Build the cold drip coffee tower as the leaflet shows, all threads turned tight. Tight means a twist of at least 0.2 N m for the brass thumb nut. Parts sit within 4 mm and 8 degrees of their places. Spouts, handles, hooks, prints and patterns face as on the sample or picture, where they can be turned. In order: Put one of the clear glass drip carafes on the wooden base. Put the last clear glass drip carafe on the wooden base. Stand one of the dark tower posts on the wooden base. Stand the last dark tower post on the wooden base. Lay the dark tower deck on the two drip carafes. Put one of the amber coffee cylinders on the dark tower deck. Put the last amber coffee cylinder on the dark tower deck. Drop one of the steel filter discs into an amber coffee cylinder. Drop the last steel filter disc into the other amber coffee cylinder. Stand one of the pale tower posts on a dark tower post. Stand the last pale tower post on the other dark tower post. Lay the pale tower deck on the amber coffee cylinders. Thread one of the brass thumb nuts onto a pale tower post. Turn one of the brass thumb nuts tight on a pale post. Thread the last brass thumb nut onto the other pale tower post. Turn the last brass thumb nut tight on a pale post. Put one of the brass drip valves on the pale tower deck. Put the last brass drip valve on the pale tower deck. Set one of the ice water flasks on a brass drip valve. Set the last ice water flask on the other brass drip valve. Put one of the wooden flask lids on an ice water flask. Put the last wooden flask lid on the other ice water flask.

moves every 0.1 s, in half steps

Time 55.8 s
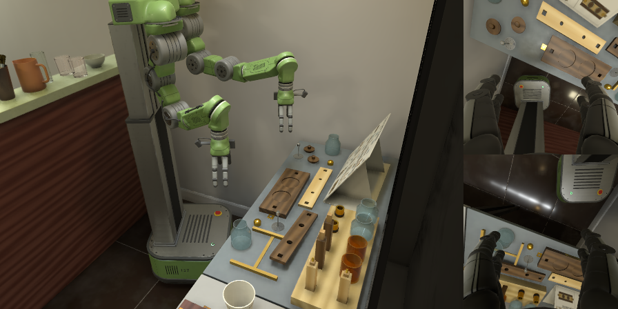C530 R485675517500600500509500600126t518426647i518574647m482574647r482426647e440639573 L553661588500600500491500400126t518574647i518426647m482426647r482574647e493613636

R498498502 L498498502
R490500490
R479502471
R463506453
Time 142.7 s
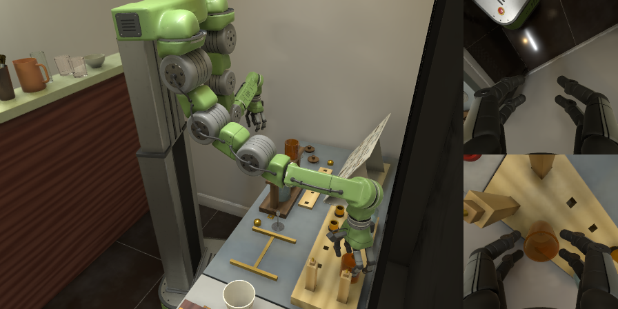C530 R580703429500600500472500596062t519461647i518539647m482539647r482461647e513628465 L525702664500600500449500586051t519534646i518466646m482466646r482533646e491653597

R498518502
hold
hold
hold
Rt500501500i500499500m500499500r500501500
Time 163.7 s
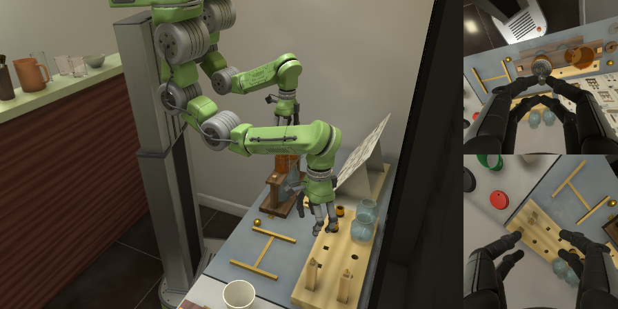C530 R550661429500600500472500596060t518462646i518538646m482538646r482462646e489611475 L545648532499600500569500572009t518515646i518489646m482494645r482506645e493610582

hold
L500512502
L500524502e496508504
L500522502e496504504
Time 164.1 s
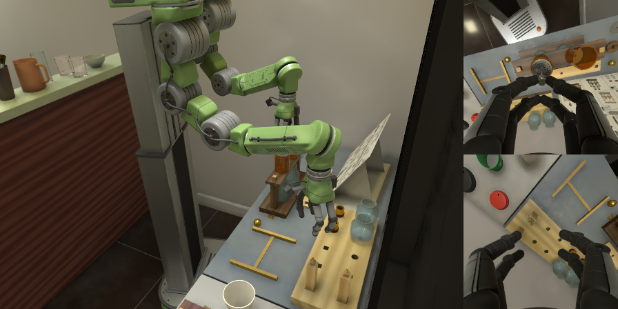C530 R550661429500600500472500596060t518462646i518538646m482538646r482462646e489611475 L546652532499600500569500572009t518515646i518489646m482494645r482506645e492611583

L498518502e496506504
L498520502
L498526502
L498532502
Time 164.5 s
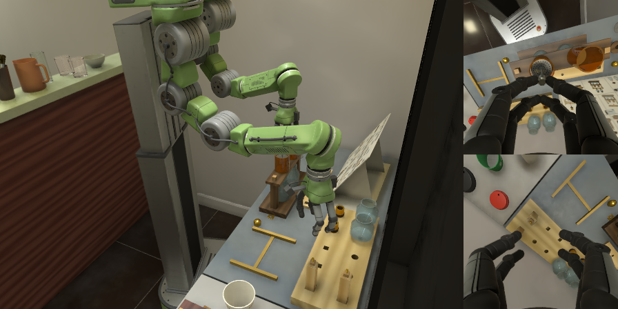C530 R550661429500600500472500596060t518462646i518538646m482538646r482462646e489611475 L546657532499600500569500572009t518515646i518489646m482494645r482506645e492613583

L498536502
L500534502
L500534502
L498528502
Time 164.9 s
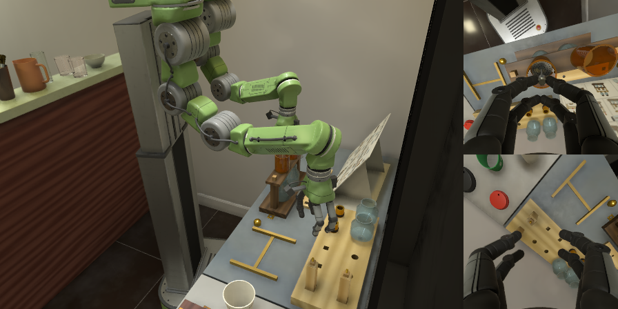C530 R550661429500600500472500596060t518462646i518538646m482538646r482462646e489611475 L546665532499600500569500572009t518515646i518489646m482494645r482506645e491617584

L496524502
L498516502
L498510502
L498504502
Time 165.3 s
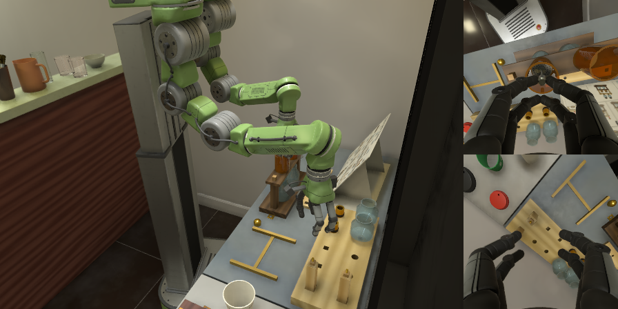C530 R550661429500600500472500596060t518462646i518538646m482538646r482462646e489611475 L546668532499600500569500572009t518514646i518489646m482494645r482506645e491619584

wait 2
Lt500495499i500507498m500506498r500494498
L500498502t500501500i500501500m500501500r500499500
Li500499500m500499500r500501500
L498498502t500502500i500499500m500498500r500502500
Li500498499m500498499r500502499
Lt500502500i500497500m500497500r500503500
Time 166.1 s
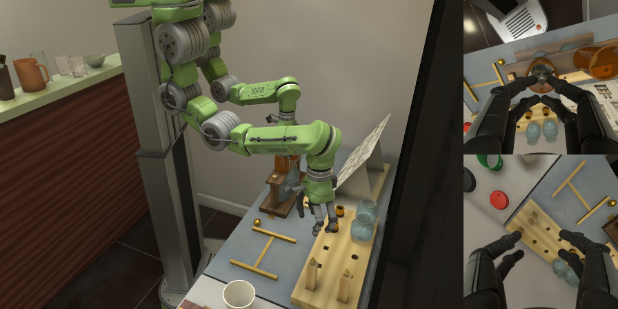C530 R550661429500600500472500596060t518462646i518538646m482538646r482462646e489611475 L546668532499600500569500572014t518517647i518487647m482492646r482508646e491618584

Lt500506499i500493499m500489500r500511500
Lt500505500i500493500m500489501r500511501
Lt500502500i500495500
L500498502i500496500m500494500r500506500
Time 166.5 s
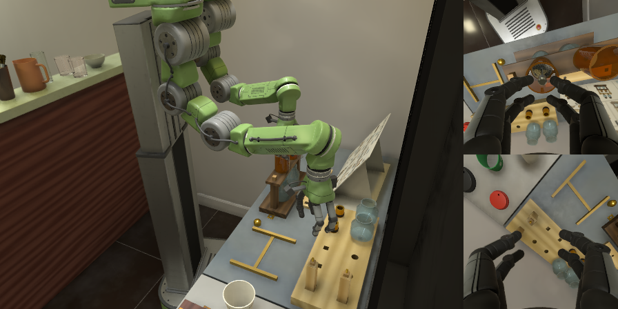C530 R550661429500600500472500596060t518462646i518538646m482538646r482462646e489611475 L546668532499600500569500572025t518522647i518480646m482481646r482519646e491618584

L500486502t500502500i500495500m500494500r500506500
L498474502t500503500
L498470502
L498470502
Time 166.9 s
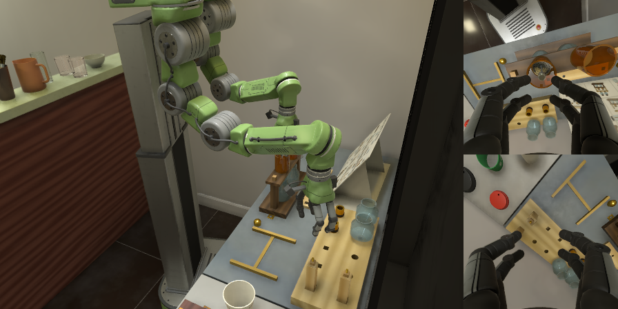C530 R550661429500600500472500596060t518462646i518538646m482538646r482462646e489611475 L546663532500600500569500572032t518524647i518476646m482476646r482524646e491617584

L498476502
L498484502
L498492500
hold
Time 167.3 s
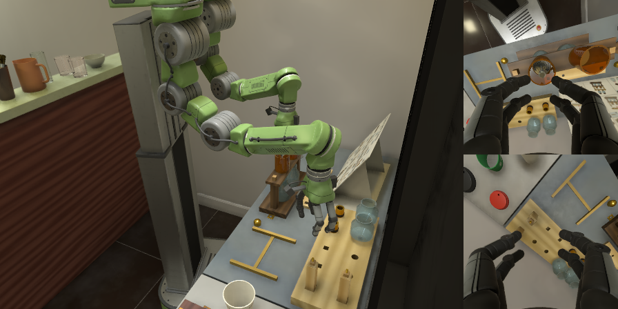C530 R550661429500600500472500596060t518462646i518538646m482538646r482462646e489611475 L546660532500600500569500572033t518524647i518476646m482476646r482524646e491615583

hold
hold
B500497500
B498489499
L498498500 B495481498
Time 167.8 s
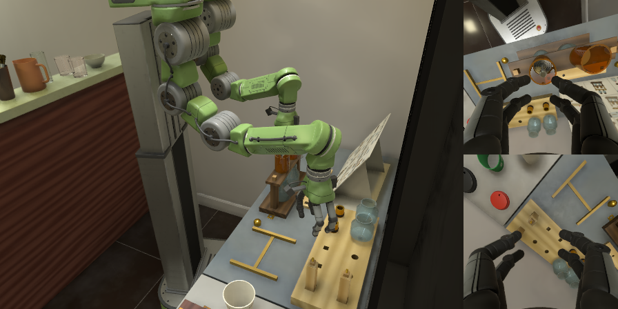C530 R550661428500600499472501596060t518462646i518538646m482538646r482462646e488611473 L546660531499600500569501572033t518524647i518476646m482476646r482524646e491615582

B495480498
B497487498
hold
hold
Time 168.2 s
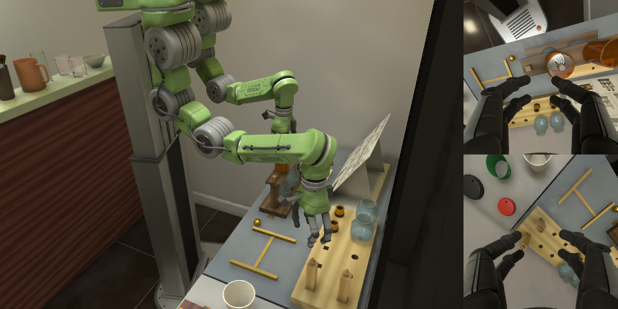C530 R545661420500600500472500596060t518462646i518538646m482538646r482462646e485611467 L541659522500600501570500572033t518524647i518476646m482476646r482524646e489615576

hold
hold
hold
hold
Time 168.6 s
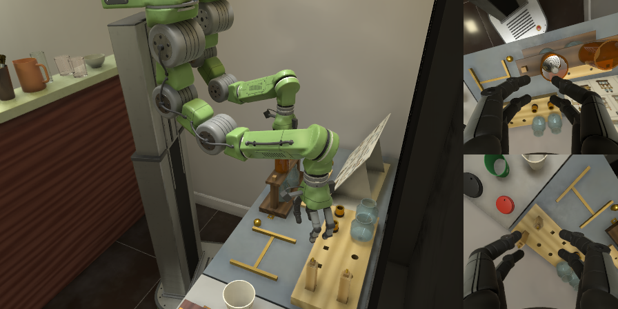C530 R547661423500600499472501596060t518462646i518538646m482538646r482462646e486611468 L543660526499600500569501572033t518524647i518476646m482476646r482524646e489615576

hold
hold
hold
L517502520
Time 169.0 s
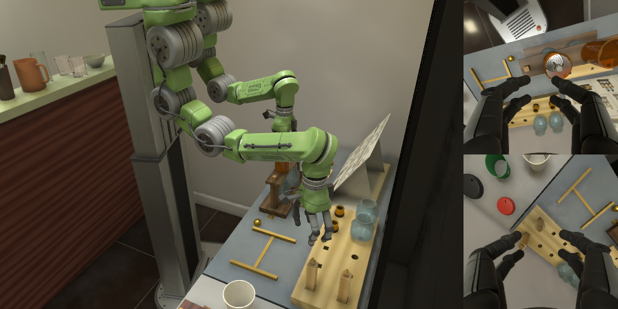C530 R546661421500600500472500596060t518462646i518538646m482538646r482462646e485611467 L542660524500600500570500572033t518524647i518476646m482476646r482524646e489615576

L537504539
L553508553
L562510566
L564510574
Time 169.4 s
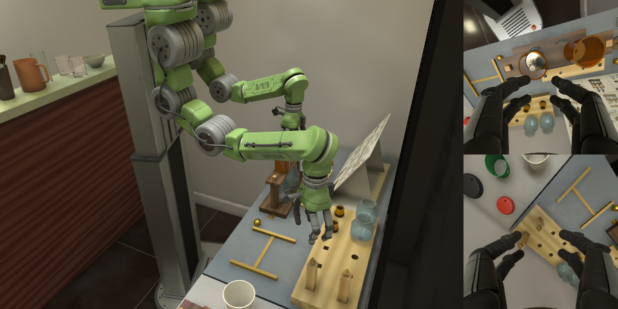C530 R546661422500600500472500596060t518462646i518538646m482538646r482462646e486611468 L553661535499600499570501572033t518524647i518476646m482476646r482524646e491615576

L562510580
L560510584
L554512587
L550516591
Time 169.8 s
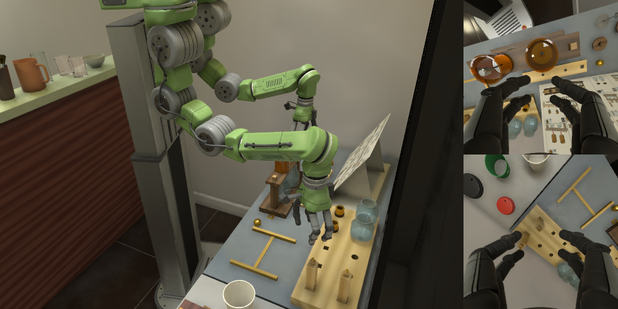C530 R546661421500600500472500596060t518462646i518538646m482538646r482462646e485611468 L566664552499600499570501572033t518524647i518476646m482476646r482524646e495615577

L544522591
L538532589
L530544587
L524552585
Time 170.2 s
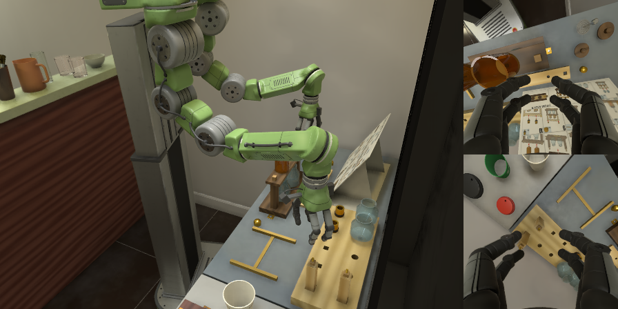C530 R546661421500600500472500596060t518462646i518538646m482538646r482462646e485611468 L575671571499600499570501572033t518524647i518476646m482476646r482524646e499617579

L520554585
L516554584
L510556586
L506556586
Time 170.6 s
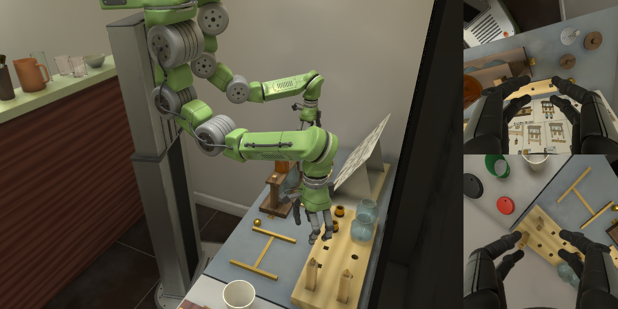C530 R546661422500600500472500596060t518462646i518538646m482538646r482462646e485611468 L579683590499600499570501572033t518524647i518476646m482476646r482524646e503619583

L504554586
L500552586
L496552586
L494544574
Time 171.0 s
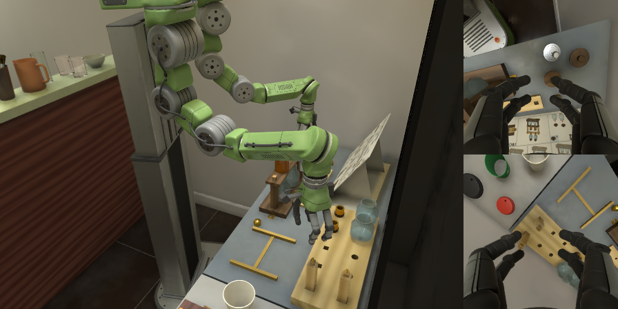C530 R546661422500600500472500596060t518462646i518538646m482538646r482462646e485611468 L579695608499600499570501572033t518524647i518476646m482476646r482524646e507621588

L492534560
L493522540
L495514522
L498506510
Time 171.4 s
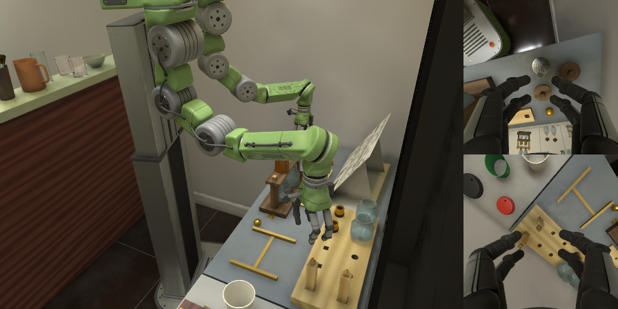C530 R546661422500600499472500596060t518462646i518538646m482538646r482462646e485611468 L579701618499600499570501572033t518524647i518476646m482476646r482524646e509622591

hold
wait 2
L498498500
hold
L496498498
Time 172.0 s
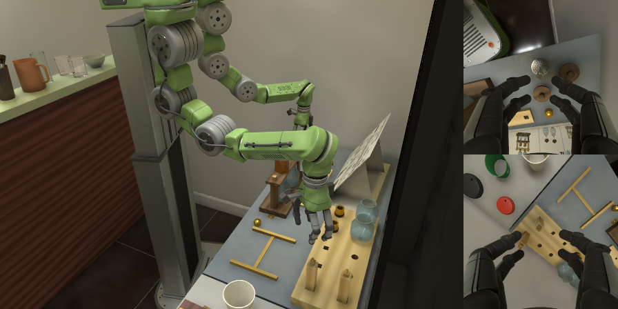C530 R546661422500600499472500596060t518462646i518538646m482538646r482462646e485611468 L579701618499600500570500572033t518524647i518476646m482476646r482524646e509622591

hold
hold
hold
L498514498
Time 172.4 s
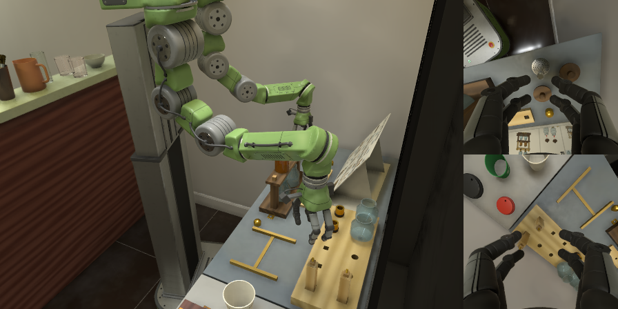C530 R546661422500600500472500596060t518462646i518538646m482538646r482462646e485611468 L578701618500600500570500572033t518524647i518476646m482476646r482524646e508622590

L498530496
L498532498
L498526500
L498514500
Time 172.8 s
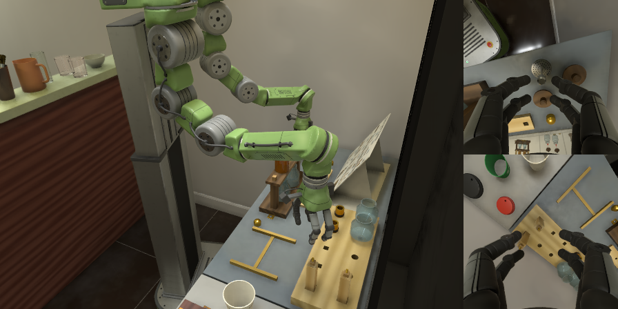C530 R546661422500600499472500596060t518462646i518538646m482538646r482462646e485611468 L578708617499600500570501572033t518524647i518476646m482476646r482524646e510623591

hold
hold
Lt500497500i500502500m500502500r500498500
Lt500495500i500504500m500504500r500496500
Lt500495500i500504500m500504500r500496500
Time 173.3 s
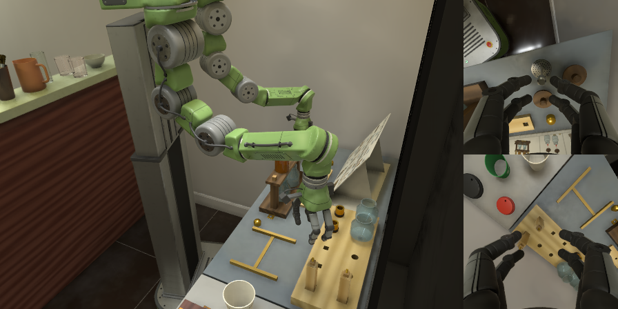C530 R546661422500600499472500596060t518462646i518538646m482538646r482462646e485611468 L578708617499600500570500572029t518522647i518477646m482478646r482523646e510623591

Lt500495500i500504500m500504500r500496500
Lt500495500i500504500m500504500r500496500
Lt500495500i500504500m500504500r500496500
Lt500495500i500504500m500504500r500496500
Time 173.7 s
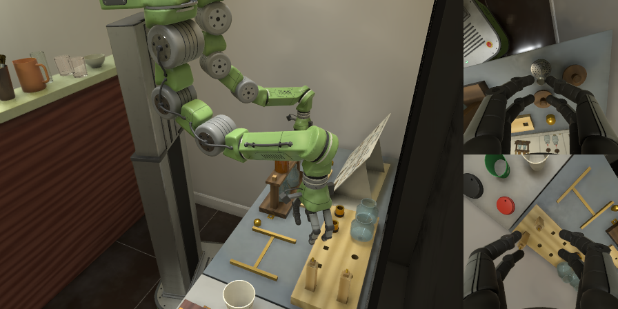C530 R546661422500600499472500596060t518462646i518538646m482538646r482462646e485611468 L578708617499600500570500572016t518515647i518482646m482483646r482517646e510623591

Lt500495500i500504500m500504500r500496500
Lt500495500i500504500m500504500r500496500
Lt501500500i500499500m500504500r500496500
Lt500501500m500505500r500496500
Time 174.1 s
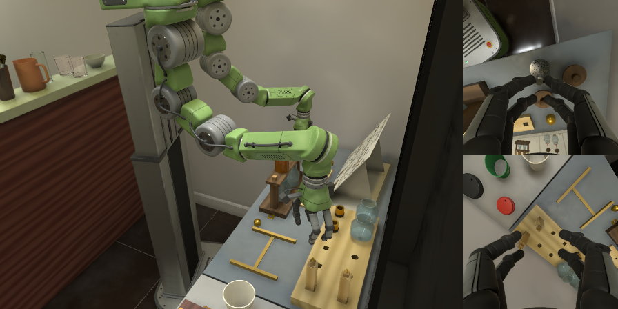C530 R546661422500600499472500596060t518462646i518538646m482538646r482462646e485611468 L578708617499600500570500572013t519512647i518483647m482487646r482513646e510623591

Lm500505500r500496500
Li500501500m500505500r500496500
Li500501500m500505500r500495500
Lm500505500r500495500
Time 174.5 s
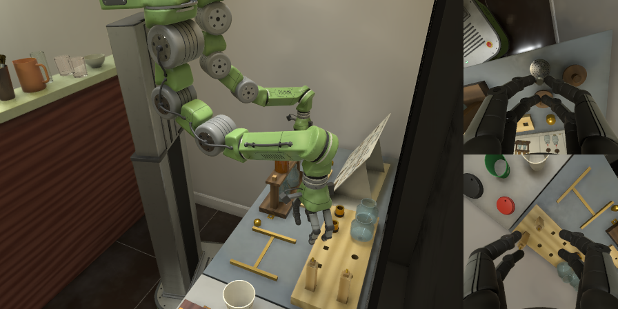C530 R546661422500600499472500596060t518462646i518538646m482538646r482462646e485611468 L578708617499600500570500572014t518513647i518483647m482493647r482508647e510623591

Lr500495500
Lt500495498i500506498m500505498r500496498
Lt500491497i500511496m500510495r500491495
Lt500489496i500515495m500514493r500487493
